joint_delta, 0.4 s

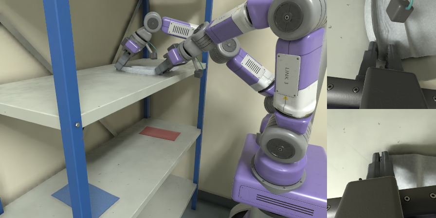R joints -25 52 12 36 -37 64 14, 665 54 1042, 61 17 -77, 29 -96 2, 3. L joints -11 0 20 119 -64 26 59, 475 48 1041, 80 -21 -56, -24 -97 3, 20. Torso joints 37. Camera 96 833 1179, 40 -86 -32, -90 -43 2

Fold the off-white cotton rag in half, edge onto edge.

R504496501505502498498502 L496501504500488505514480
